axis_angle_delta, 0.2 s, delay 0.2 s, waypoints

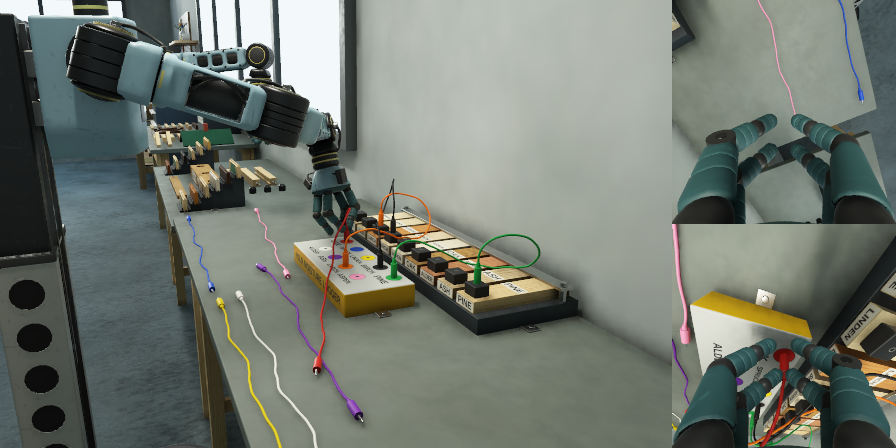R 509 -35 74, 11 -30 -95, 94 33 0, 14, tips 19 -15 131, 19 15 131, -19 9 129, -19 -9 129. L 438 368 228, -3 -8 -100, -91 42 0, 14, tips 19 15 131, 19 -15 131, -19 -15 131, -19 16 131. Base. Camera 83 -1169 419, 33 90 -27, 94 -35 -2

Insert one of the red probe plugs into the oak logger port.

right position: 0.0 0.0 0.6; rotation: 0.81 0.58 -0.01 1.1; gripper: 1.3; thumb: 0.0 0.0 0.1; index: 0.0 0.0 0.0; middle: -0.1 -1.0 -0.3; ring: -0.1 1.0 -0.3
left position: 0.2 0.0 0.0; rotation: 0.12 0.98 -0.15 0.1; gripper: 1.3; thumb: 0.0 0.0 0.0; index: 0.0 -0.1 0.0; middle: 0.0 -0.1 0.0; ring: 0.0 0.0 0.0
base: 0.0 0.0 0.0
